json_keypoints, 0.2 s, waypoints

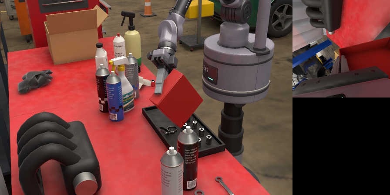R 593 409 279, 46 67 -58, -57 -27 -77, 4. Camera 983 1404 828, -29 -83 -47, -94 34 -4
{"arm": {"points": [537.4, 327.8, 347.9, 599.4, 412.0, 287.8, 585.8, 405.5, 269.4]}}

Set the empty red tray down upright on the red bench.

{"arm": {"points": [527.3, 351.7, 358.7, 584.7, 435.6, 294.1, 575.1, 427.6, 278.3]}}
